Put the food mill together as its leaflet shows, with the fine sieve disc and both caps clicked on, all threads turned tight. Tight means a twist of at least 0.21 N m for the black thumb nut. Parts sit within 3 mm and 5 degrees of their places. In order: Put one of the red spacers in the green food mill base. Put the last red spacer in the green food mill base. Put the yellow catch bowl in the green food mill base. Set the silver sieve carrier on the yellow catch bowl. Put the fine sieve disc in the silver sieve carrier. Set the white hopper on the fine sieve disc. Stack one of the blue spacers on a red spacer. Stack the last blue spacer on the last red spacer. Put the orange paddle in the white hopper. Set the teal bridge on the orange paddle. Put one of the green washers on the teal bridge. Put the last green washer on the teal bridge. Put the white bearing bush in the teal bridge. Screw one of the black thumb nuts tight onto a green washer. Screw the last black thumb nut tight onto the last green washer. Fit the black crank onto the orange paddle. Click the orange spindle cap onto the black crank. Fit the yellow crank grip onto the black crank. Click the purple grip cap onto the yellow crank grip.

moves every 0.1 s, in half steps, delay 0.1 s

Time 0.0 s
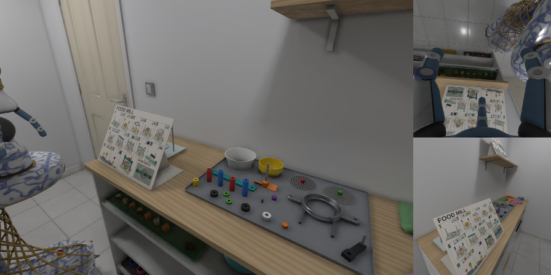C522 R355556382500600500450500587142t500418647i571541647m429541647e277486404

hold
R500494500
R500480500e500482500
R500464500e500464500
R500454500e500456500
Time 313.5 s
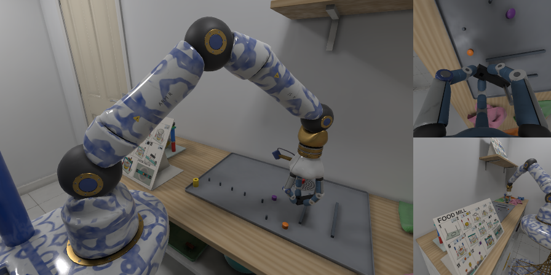C522 R568594372501600499597499524023t500481646i518509646m483509646e499491356

R420460592501520503500i483493491m516493492
R420460592502520501500
R420460590500520500500
R420460590499520502500
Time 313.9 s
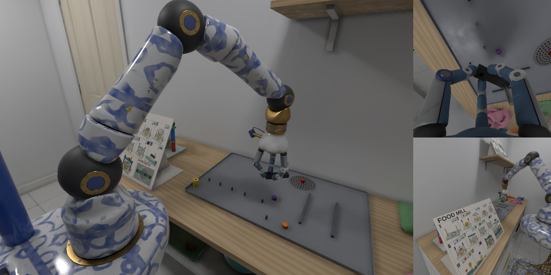C522 R551586392501600500600499508023t500481646i518509646m483509646e486483363

R420460592501520503500
R420462592501520503500
R420462592500520500500
R420462590500520500500
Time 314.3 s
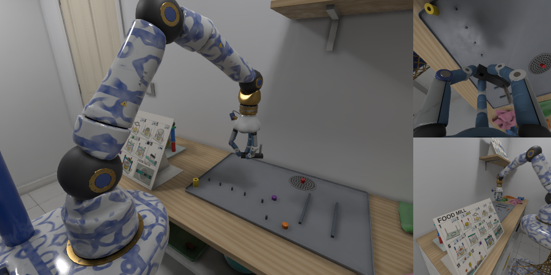C522 R533577412500600499600500493023t500481646i518509646m483509646e474480368

R427464581501520503500
R437468572501516503500
R455476553500512500500
R473486531500508500500
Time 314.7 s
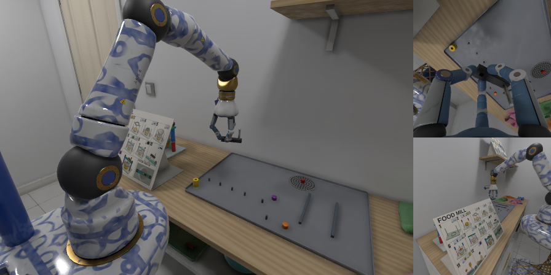C522 R517569430500600499598500479023t500481646i518509646m483509646e467479373

R487494513
R497498503
hold
R500500500
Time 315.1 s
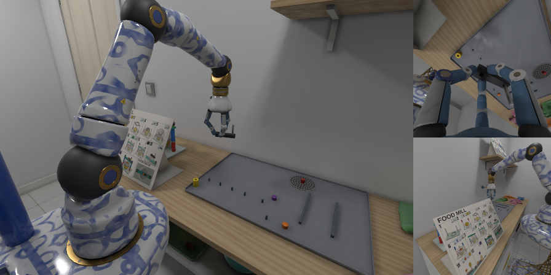C522 R513567434500600499597500475023t500481646i518509646m483509646e465479375

Ri483494492m516494492 B500501500
B500506500
B500515500
B500526501
B500535501
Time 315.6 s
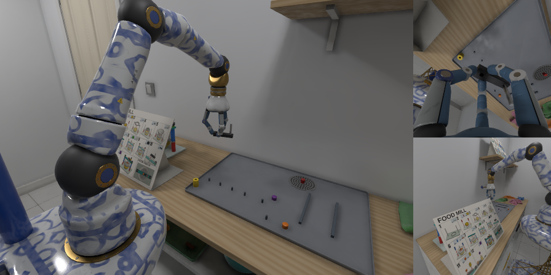C522 R511568436500600500597500475023t500481645i517510646m483510646e463479376

B500542501
B500545501
B500546501
B500543501
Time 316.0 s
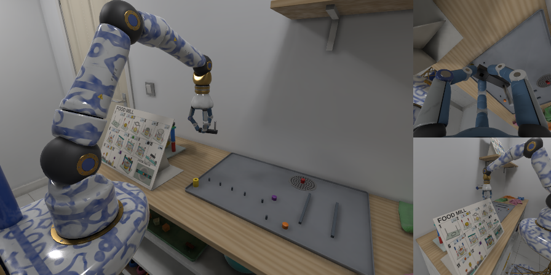C522 R496568446500600499597500476023t500481645i517510646m483510646e448479387

B500538501
B500530500
Rt500509496i483494491m517494491 B499520500
B499509500
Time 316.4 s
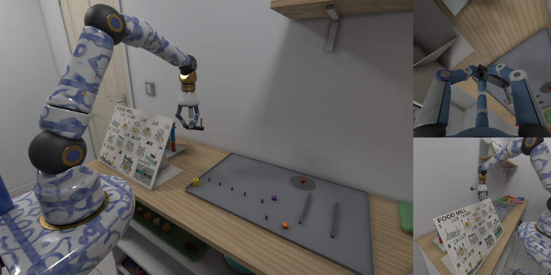C522 R482568456500600499597500476023t500481645i517510646m483510646e435479396

hold
hold
hold
hold
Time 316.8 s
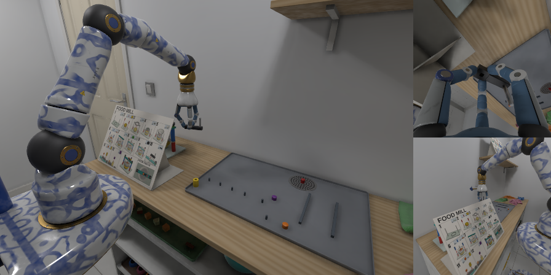C522 R480568457500600499597500476023t500481645i517510646m483510646e433479397

hold
hold
R491500510500502500500
R480500523500504500500
R462498544500508500500
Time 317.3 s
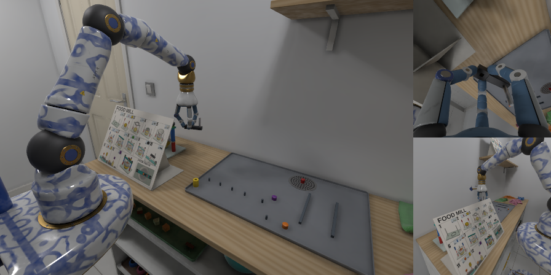C522 R479568458500600499597500475023t500481645i517510646m483510646e432479398

R443498565500512500500
R429500580500516500500
R422500588500518500500
R419500591502518501500
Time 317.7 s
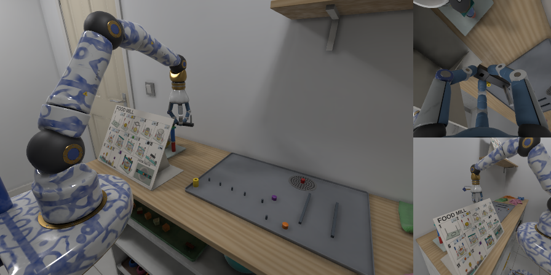C522 R468567471500600499594500467023t500481645i517510646m483510646e429483404

R419498593502518501500
R419498593501518498500
R422500590501518498500
R426500583502516501500
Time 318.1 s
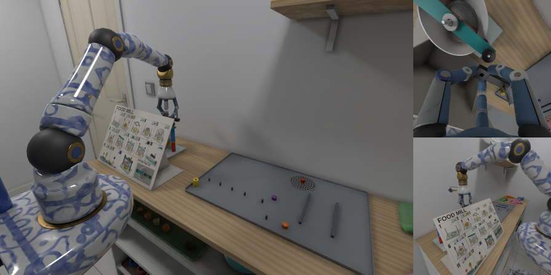C522 R451567492500600499589499454023t500481645i517510646m483510646e423492417

R437500570502514501500
R456500551502510501500i482493491m518494491
R475500530
R489498513502502501500
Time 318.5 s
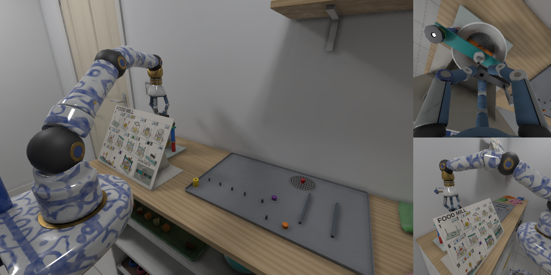C522 R438567506500600499584499445023t500481645i517510646m483510646e419506428

R496498505
hold
hold
hold
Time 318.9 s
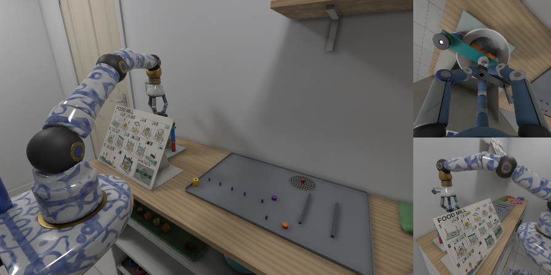C522 R435567509500600500583500444023t500481645i517510646m483510646e419508429

hold
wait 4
R501500498
hold
hold
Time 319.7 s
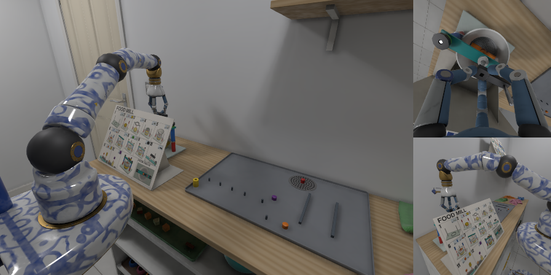C522 R436567509500600500583500444023t500481645i517510646m483510646e419507429

hold
R504506501
R506512500500498500500
R504514499t500508497i482494491
R502510501
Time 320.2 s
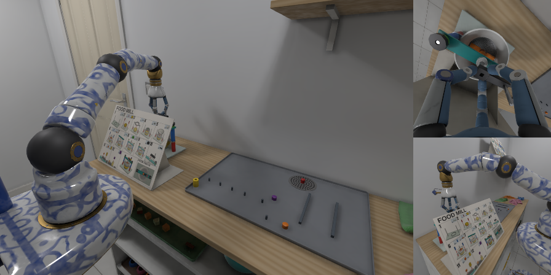C522 R436569509500600500583500445023t500481645i517510646m483510646e419508429

R500512500
R500518500
R500522500
R500522500
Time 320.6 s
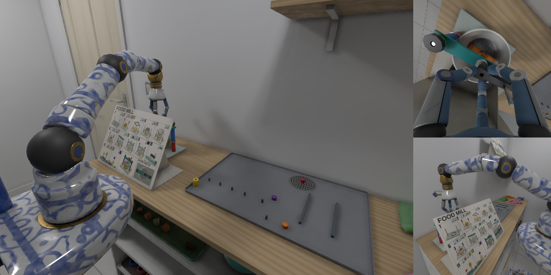C522 R436573509500600500583500445023t500481646i517510646m483510646e419508429

R500516500
R501510498
R500506500
R500504500
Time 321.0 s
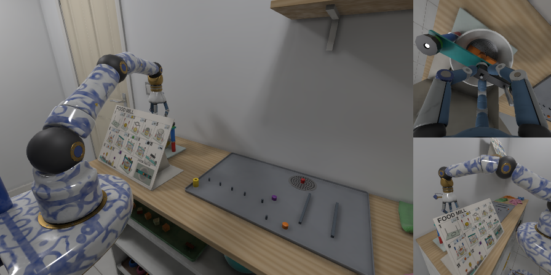C522 R436576509500600500583500445023t500481646i517510646m483510646e419508430

hold
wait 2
Rt500504498i491497496m510497496
Rt500501500i499500500m501500500
Rt500499500i501500500m499500500
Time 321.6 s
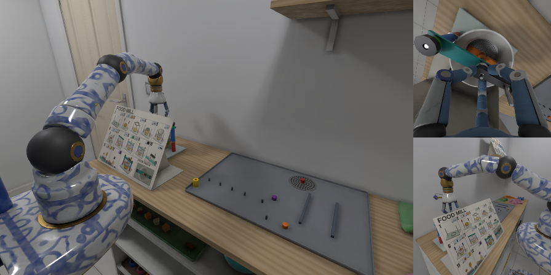C522 R436576509500600500583500445023t500481646i517510646m483510646e419508430

Rt500498500i501501500m499501500
Rt500498500i501501500m499501500
Rt500497500i502501500m498501500
Rt500494500i505503500m495503500
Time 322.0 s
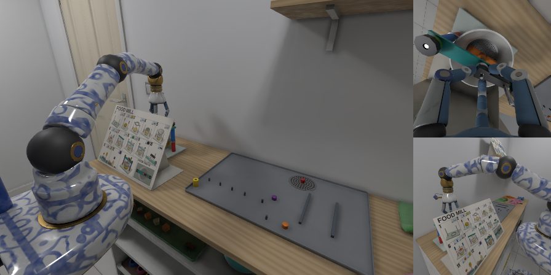C522 R436576509500600500583500445028t500479646i520511646m481511647e419508430

Ri504502500m496502500
Rt500496500
hold
hold
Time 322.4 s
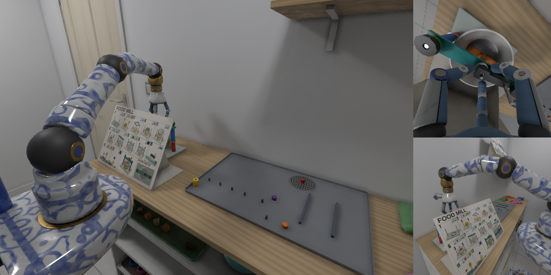C522 R436576509500600500583500445038t500473646i524514646m477514647e419508430

hold
R500484500
R501466498
R504442495
R510426489t500501501i498499500m503498500
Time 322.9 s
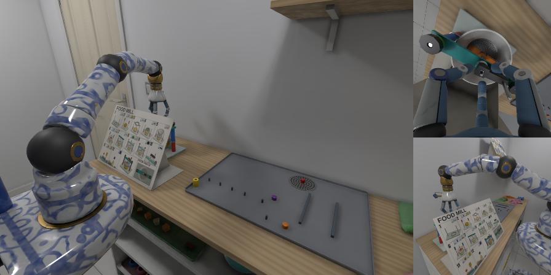C522 R436573509500600500583500445039t500473646i524514646m476514647e419508429

R527430471500498500500t500504501i496498500
R544446451500494500500t500499500i499500500m501499500
R564470428498488499500t500507497i491495496m509495496
R578490410498482499500t500502500i499499500m501499500
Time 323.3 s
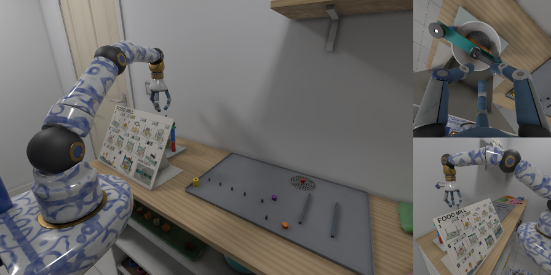C522 R442559503500600501584500446034t500475647i522513646m479512647e421500424

R585498402499482502500t500506499i494496498m507496498
R585498402500484500500t500510496i489493495m511494494
R587502402498486499500t500499501i502501501m497502501
R587506402498486499500t500495502
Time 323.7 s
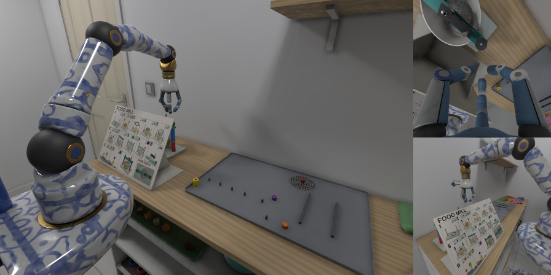C522 R457558485500600501590501456023t500479646i517510645m484509645e426485409

R587512402498488499500i508505504
R585516402498488499500
R585522404500486500500
R584528406500482500500
